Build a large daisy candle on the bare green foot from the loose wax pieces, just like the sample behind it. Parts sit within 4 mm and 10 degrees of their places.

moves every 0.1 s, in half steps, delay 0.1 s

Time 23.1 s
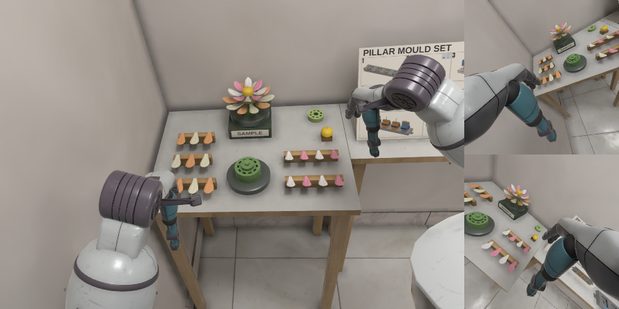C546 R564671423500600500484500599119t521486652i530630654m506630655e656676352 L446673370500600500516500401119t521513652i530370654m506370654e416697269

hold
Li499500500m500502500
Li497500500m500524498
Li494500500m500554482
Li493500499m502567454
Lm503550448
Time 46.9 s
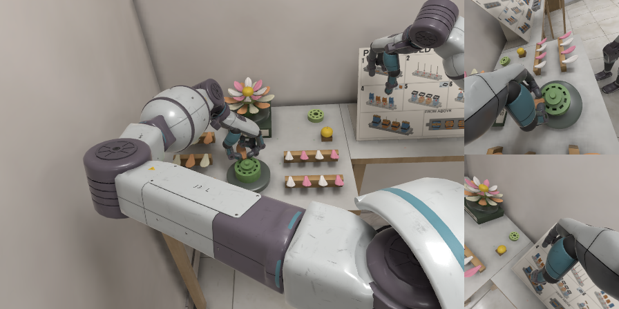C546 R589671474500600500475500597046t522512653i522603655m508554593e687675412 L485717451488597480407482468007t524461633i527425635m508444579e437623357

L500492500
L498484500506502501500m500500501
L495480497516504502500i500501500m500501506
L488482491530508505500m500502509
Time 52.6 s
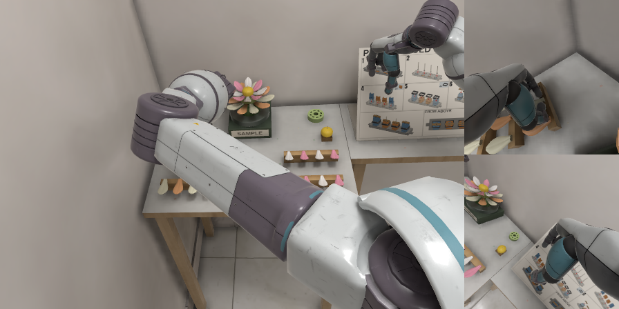C546 R589671474500600500475500597046t522512653i522603655m508554593e687675412 L442723487501600505600500494005t524460633i527424635m508446593e455617380

Li500499500
L500506500
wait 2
Lt500498500i500501501
Lt500495500i500504501
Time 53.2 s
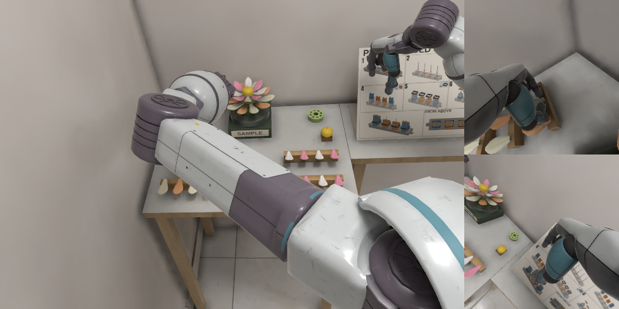C546 R589671474500600500475500597046t522512653i522603655m508554593e687675412 L442723487501600505600500494005t524460633i527424635m508446593e455617380

hold
Lt500496500i500505500
Lt500501500i500501500
Lt500498498i500503498m500500499
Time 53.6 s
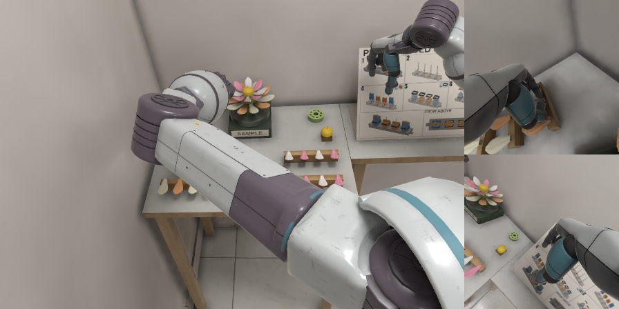C546 R589671474500600500475500597046t522512653i522603655m508554593e687675412 L442723487501600505600499494000t524457634i527427636m508446593e455617380

Lt501495497i501505497m500501496
Lt501494497i501506497
Lm500500496
L500502500t501494498m500500496
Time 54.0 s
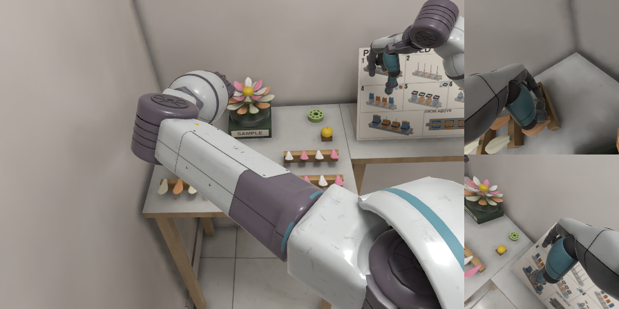C546 R589671474500600500475500597046t522512653i522603655m508554593e687675412 L442723487501600505600499494000t524457633i527427635m509447589e455617380

L500498500i501506498m500500496
L500490500
L500480498502498500500m500500496
L506470493502488500500
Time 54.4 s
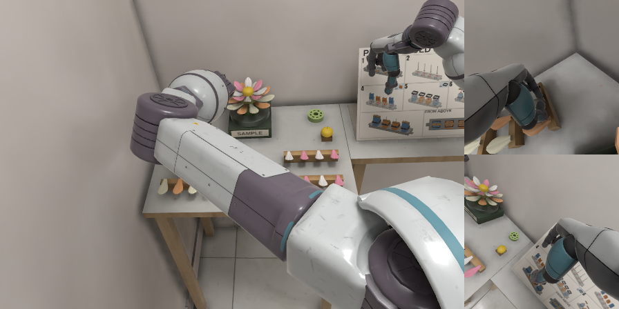C546 R589671474500600500475500597046t522512653i522603655m508554593e687675412 L442721487501600506600499495000t524457633i527428635m509447584e454616380

L514466487500476500500m500500496e508478508
L528472480500456498500
L537478474501436496500m500499497
L543484469501424496500
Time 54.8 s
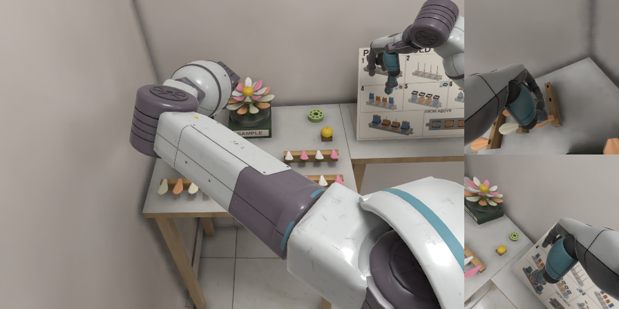C546 R589670474500600500475500597046t522512653i522603655m508554593e687675412 L446715484500600508598498519000t524457633i527428635m509447581e455613381

L545484466501420496500
L548486464501420496500m500498499
L548486464502420499500
L548484464502418499500
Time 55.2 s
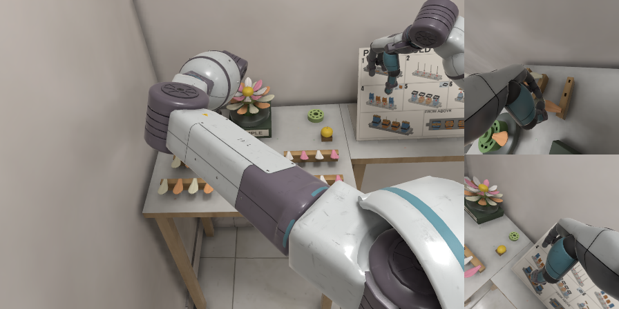C546 R589671474500600500475500597046t522512653i522603655m508554593e687675412 L456712477498599511571494570000t524457633i527428635m509445579e460615385

L548484464502418499500
L548488464502418499500e503510503
L548488464502418499500
L547490466502418499500
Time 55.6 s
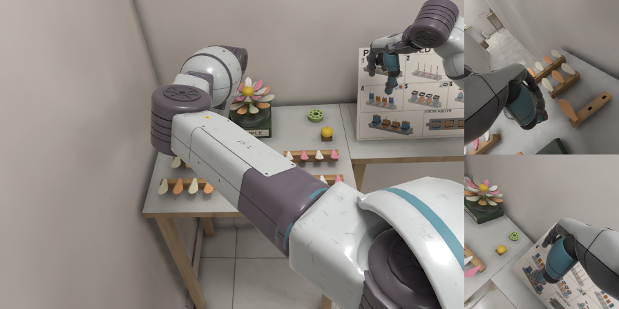C546 R589671474500600500475500597046t522512653i522603655m508554593e687675412 L466709469491599512519490598000t524457633i527428635m509444578e461618387

L547494466502418500500
L547498466502418500500
L547502466502418500500
L547502468502418500500
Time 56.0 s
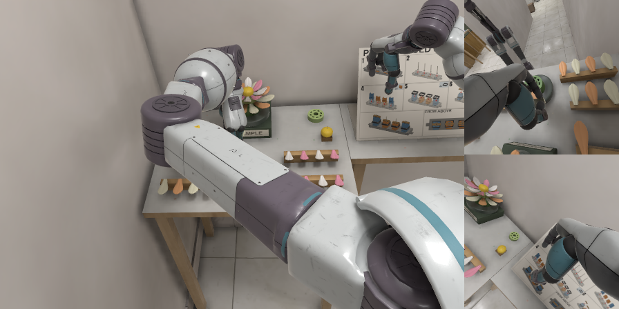C546 R589671474500600500475500597046t522512653i522603655m508554593e687675412 L477707461482598506453486587000t524457633i527428635m509444578e455621381

L547504468501420502500e461504459
L547504468501422502500e459500457
L544506472501426502500
L534512478500440500500
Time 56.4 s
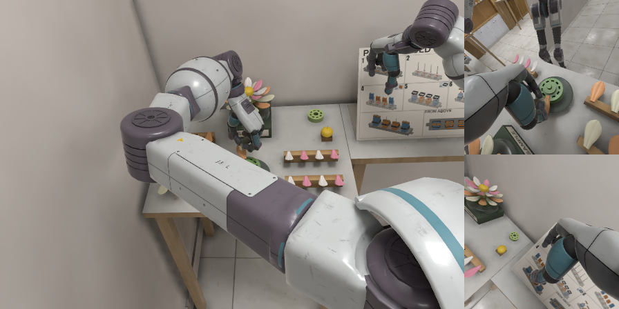C546 R589671474500600500475500597046t522512653i522603655m508554593e687675412 L486708455477597497417482554000t524457633i527428635m509444578e449621375

L525520481500456498500
L513520489500474498500
L505514497500488498500
L502508500
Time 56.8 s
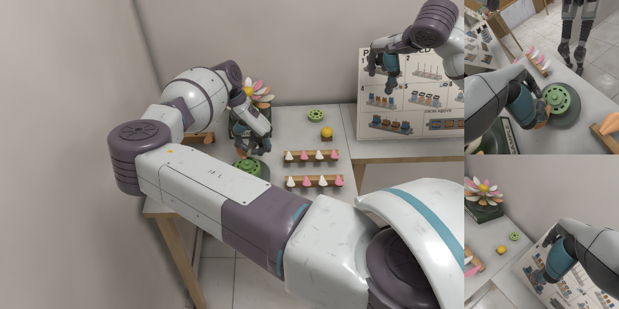C546 R589671474500600500475500597046t522512653i522603655m508554593e687675412 L490711452478597491406482529000t524457633i527428635m509444578e445623368

L502504500
hold
hold
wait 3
L500504498
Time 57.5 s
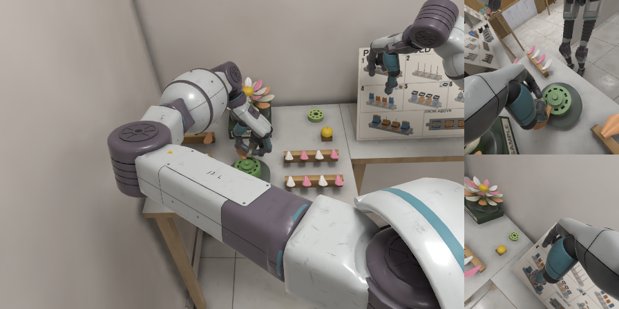C546 R589671474500600500475500597046t522512653i522603655m508554593e687675412 L490712452479597491406482528000t524457633i527428635m509444578e444623368

L500508498500502500500
L499512496
L499512498500502498500
L500510498
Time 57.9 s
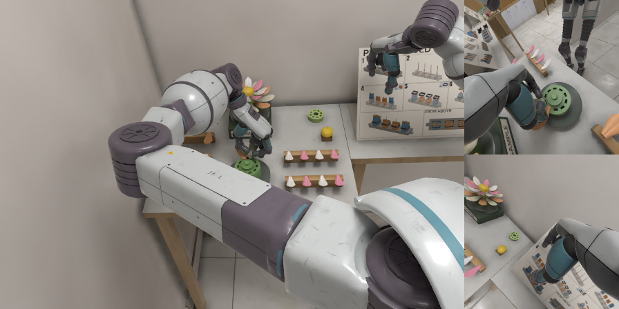C546 R589671474500600500475500597046t522512653i522603655m508554593e687675412 L490713451479597491406482529000t524457633i527428635m509444578e444624368

L500508500
hold
L500504500
hold
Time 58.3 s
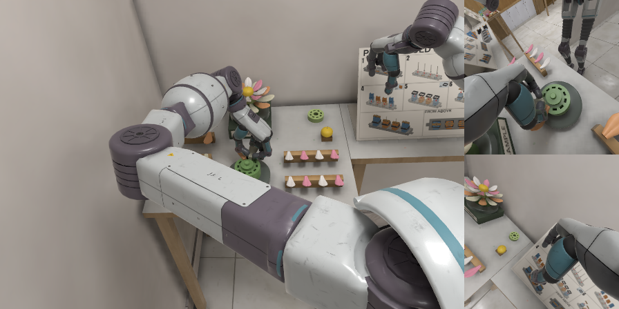C546 R589671474500600500475500597046t522512653i522603655m508554593e687675412 L490715451480598492406483529000t524457633i527428635m509444578e445625368

hold
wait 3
L500502500
L500504500
L500506500
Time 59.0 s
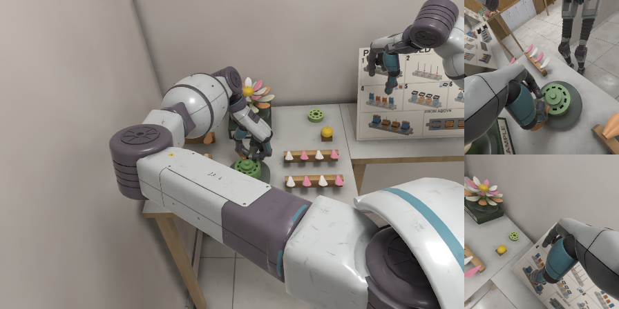C546 R589671474500600500475500597046t522512653i522603655m508554593e687675412 L490716451480598492406483529000t524457633i527428635m509444578e445625368

Lt501495498i501504498
L500502500t500498499i500501499
Lt500501500i500499500
hold
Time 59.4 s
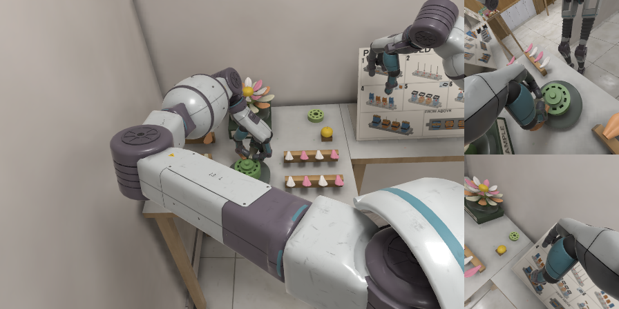C546 R589671474500600500475500597046t522512653i522603655m508554593e687675412 L490717451480598492406483529000t524457633i527428635m509444578e445626368

Lt500501500i500499500
Lt500502500i500499500
Lt500504500i499497500
Lt500503500
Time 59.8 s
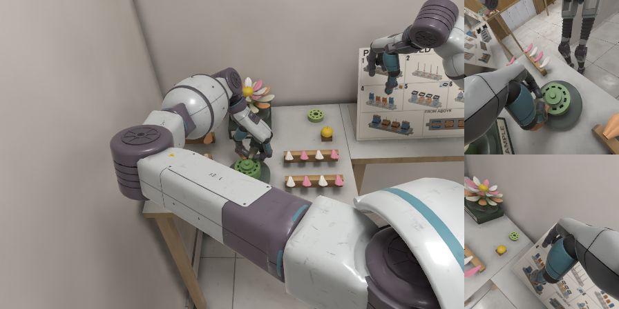C546 R589671474500600500475500597046t522512653i522603655m508554593e687675412 L490717451480598492406483529003t524458633i527427635m509444578e445626368

Lt500501500i499497500m500501506
hold
Li500499500m500501507
L500496500m500501506
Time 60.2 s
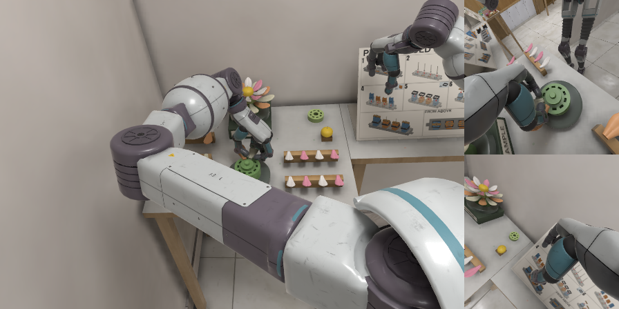C546 R589671474500600500475500597046t522512653i522603655m508554593e687675412 L490717451480598492406483529006t524460633i526423635m509445584e445626368

L500490500m500501505
L496484499507502498500m500500504
L492480500514504493500m500500504
L484484498526506488500
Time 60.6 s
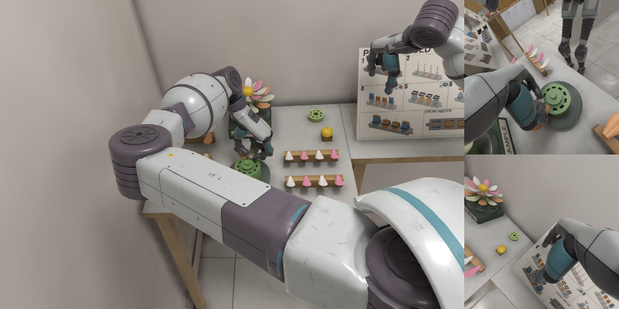C546 R589671474500600500475500597046t522512653i522603655m508554593e687675412 L490715451480598494406483530006t524460633i526423635m509446589e444625367

L480490497535510482500
L476496496536510480500m500500501
L480498497531508481500
L488506499521506489500
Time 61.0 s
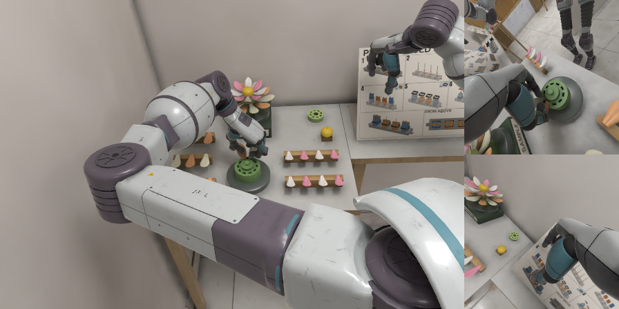C546 R589671474500600500475500597046t522512653i522603655m508554593e687675412 L487712452491598516406486532006t524460633i526423635m509446592e436626354

L496514501512502495500
L500514502
L500510500
hold
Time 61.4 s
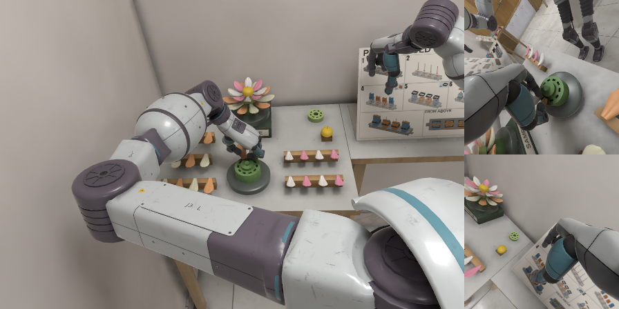C546 R589671474500600500475500597046t522512653i522603655m508554593e687675412 L485714452497596527406488533006t524460633i526423635m509446592e433628348

hold
L500494500
L500486502500504500500
L494474507498514500500
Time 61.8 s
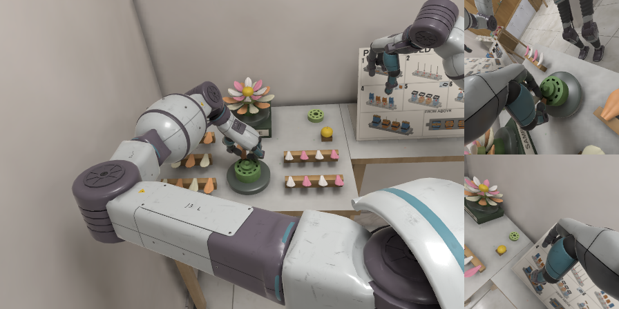C546 R589671474500600500475500597046t522512653i522603655m508554593e687675412 L485714452497596527406488533006t524460633i527423635m509446592e433628348

L489470512496528499500e515484532
L480474524494550501500
L471482534493568502500
L468488539491578504500
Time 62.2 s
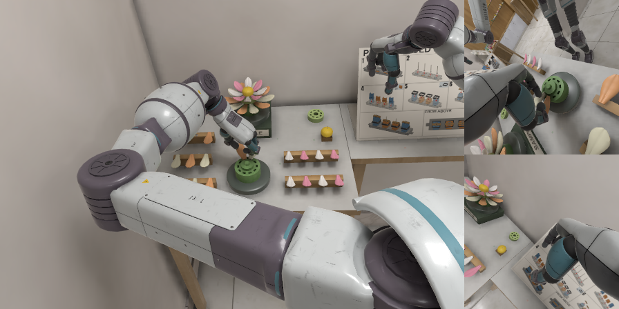C546 R589670474500600500475500597046t522512653i522603655m508554593e687675412 L483708454503597525416489553006t524460633i527423635m509446592e436626355

L465490541492582508500
L468494539491584510500
L468498538493584511500
L467502535495584511500e571480573
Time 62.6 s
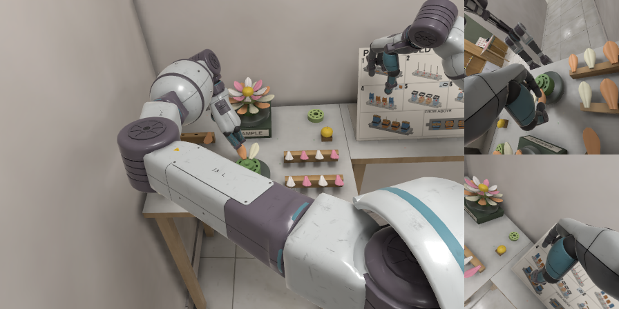C546 R589671474500600500475500597046t522512653i522603655m508554593e687675412 L476707462513598515460492591006t524460633i527423635m509446592e450625375

L465506535497584514500
L467508535498584516500
L467510533501584515500
L467510535501584513500
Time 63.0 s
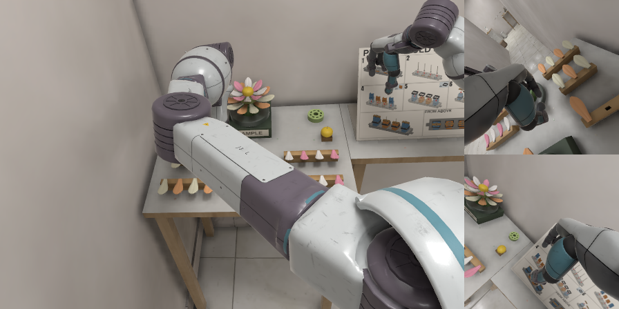C546 R589671474500600500475500597046t522512653i522603655m508554593e687675412 L469708469512599504522493597006t524460633i527423635m509446592e463622387

L469510536503584513500
L471512536505584514500
L473514537507584512500
L473516537510582509500
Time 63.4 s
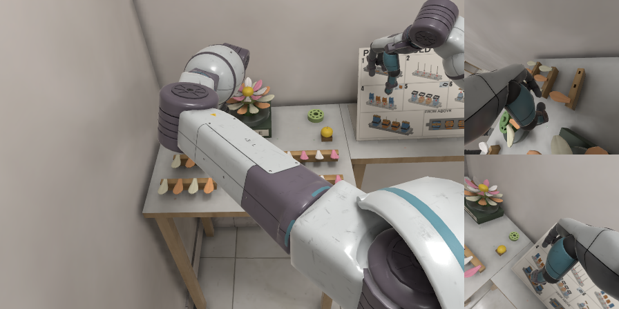C546 R589671474500600500475500597046t522512653i522603655m508554593e687675412 L462710476506600499575497566006t524460633i527423635m509446592e464618389

L473518535511578507500e465476473
L476526529509568506500
L480530524507558504500
L486530515506540501500
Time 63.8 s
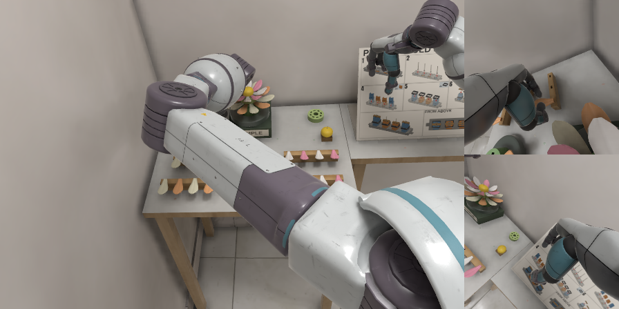C546 R589670474500600500475500597046t522512653i522603655m508554593e687675412 L456714484500600502599499516006t524460633i527423635m509446592e459614384

L490520508506524501500
L497510505506512499500
hold
hold
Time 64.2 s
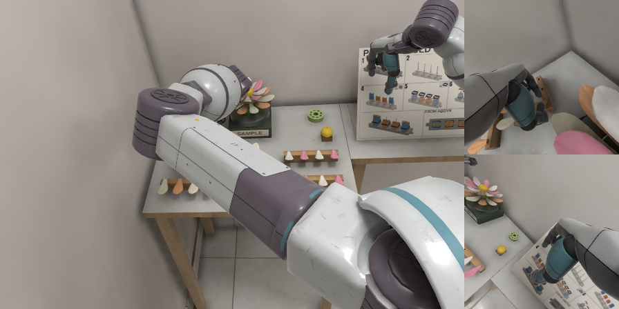C546 R589671474500600500475500597046t522512653i522603655m508554593e687675412 L454719486500600505600500494006t524460633i527423635m509446592e455615381

L498500500500500500500
hold
L500500500
hold
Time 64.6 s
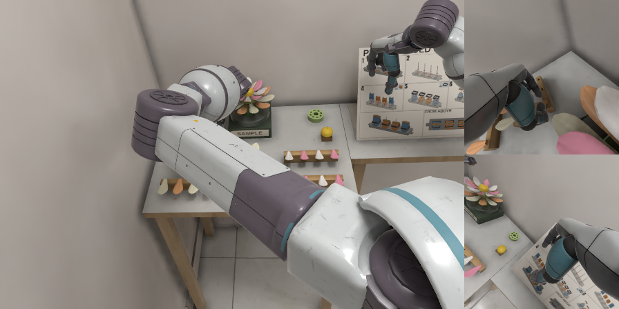C546 R589671474500600500475500597046t522512653i522603655m508554593e687675412 L454719486500600505600500494006t524460633i527423635m509446592e455615381

hold
L500504500
L498510500
L498514501
L498516501
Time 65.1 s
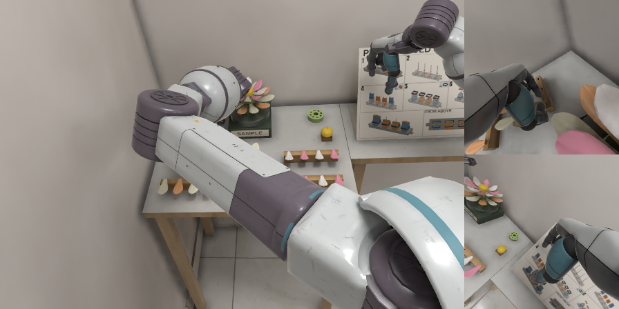C546 R589671474500600500475500597046t522512653i522603655m508554593e687675412 L454720486501600505600500494006t524460633i527423635m509446592e455616381

L500516500
L500514498
L500510500
L500508500
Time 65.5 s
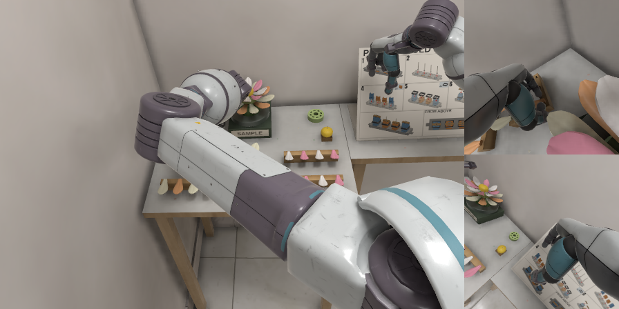C546 R589671474500600500475500597046t522512653i522603655m508554593e687675412 L454723486501600505600500494006t524460633i527423635m509446592e456617381

hold
Lt500498500i500501501
Lt500495500i500504501
hold
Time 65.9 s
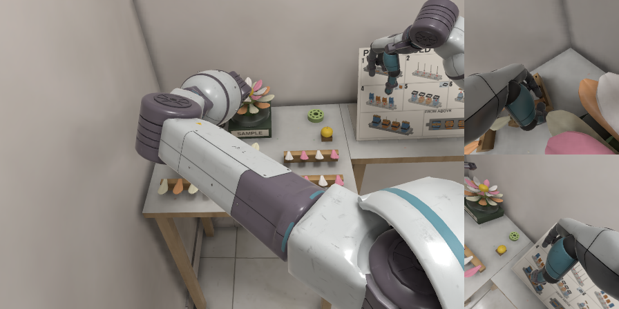C546 R589671474500600500475500597046t522512653i522603655m508554593e687675412 L454723486500600505600500494005t524460633i527424635m509446592e456618382

Lt500501500i500504501
Li500504501
Lt500498499i500502499
Lt501494497i501503498m500500497
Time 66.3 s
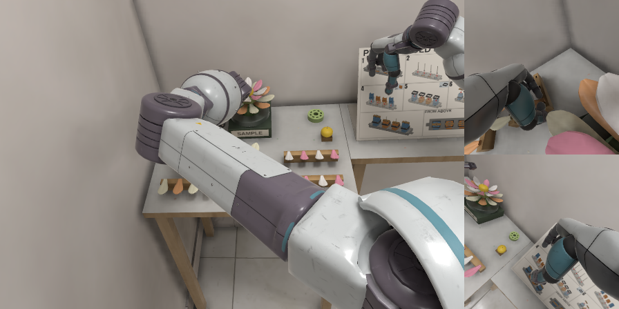C546 R589671474500600500475500597046t522512653i522603655m508554593e687675412 L454723486500600506600500495003t524460633i527429635m509446592e456618381

Lt501491496i501504497m500501496
Lt501492497
L500502500m500500496
L500498500i501506498m500500496
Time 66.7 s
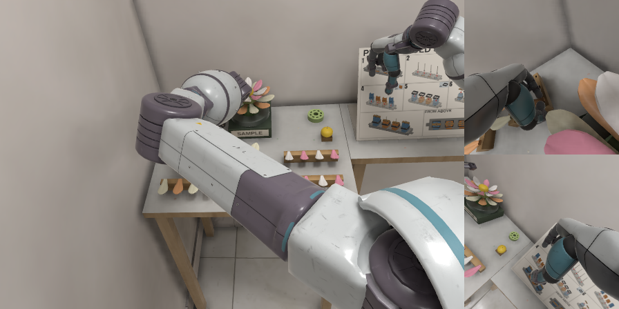C546 R589671474500600500475500597046t522512653i522603655m508554593e687675412 L454723486500600505600500494000t524458632i527428635m509447589e456618382

L500490500m500500496
L500480498500498500500i501506497m500500496
L506468491500488500500
L514464483500474498500m500500496
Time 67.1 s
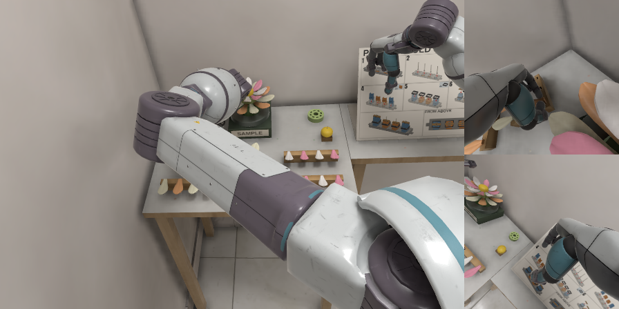C546 R589671474500600500475500597046t522512653i522603655m508554593e687675412 L454719485500600505600500498000t524457633i527428635m509446583e455616381

L528468472503454497500
L539474460503436497500m500499497
L546478454501426494500
L549478452503422495500
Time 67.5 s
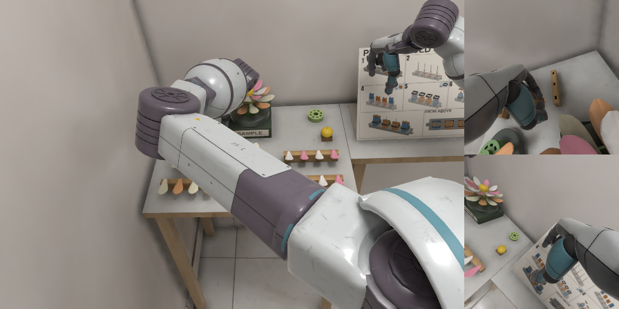C546 R589671474500600500475500597046t522512653i522603655m508554593e687675412 L461714479500600509594497533000t524457633i527428634m509446580e456615382

L549478450503420497500m500499499e512504511
L552480449503418497500e508506508
L552480449503418497500
L551484451502420499500
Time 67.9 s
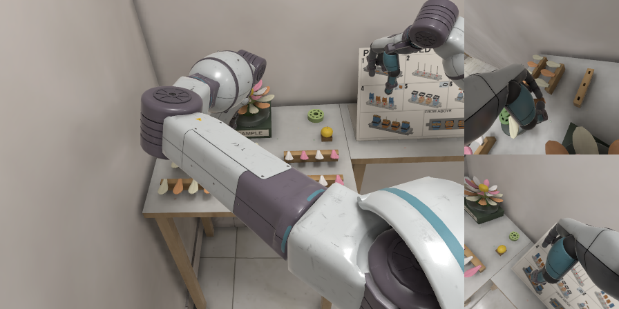C546 R589671474500600500475500597046t522512653i522603655m508554593e687675412 L471709468497599514560491580000t524457633i527428634m509445579e458616383

L551492453504420499500
L552498455504418499500
L554500456504418501500
L554504458504420501500e484514482
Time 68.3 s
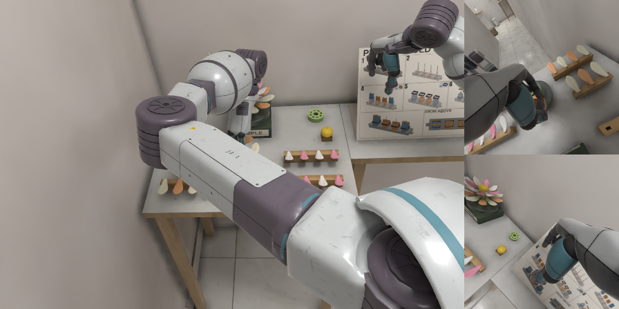C546 R589671474500600500475500597046t522512653i522603655m508554593e687675412 L482707459488598514504486599000t524457633i527428634m509445579e455620381

L551504459504422501500
L548506462502426500500
L539516468502442500500
L528520480500458500500
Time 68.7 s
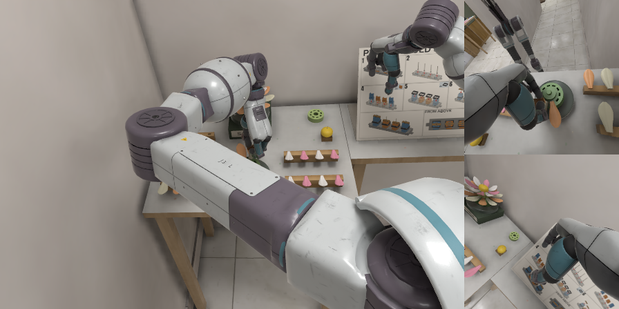C546 R589671474500600500475500597046t522512653i522603655m508554593e687675412 L492709450479597508453482586000t524457633i527428634m509445579e451622376

L515516489500476498500
L507514496500490498500
L502508499
hold
